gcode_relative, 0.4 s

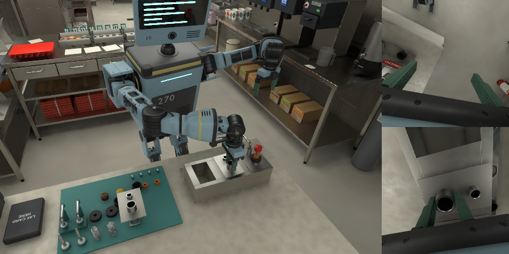R 544 21 129, 3 3 -100, -97 22 -2, 36. L 343 384 295, 0 0 -100, 0 100 0, 110. Base. Camera 1088 -548 906, -67 44 -60, 54 84 2

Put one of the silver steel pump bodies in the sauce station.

T1 G91 G1 X5.4 Y3.4 Z-7.3 A-1.1 B1.4 C0.1 S25.8
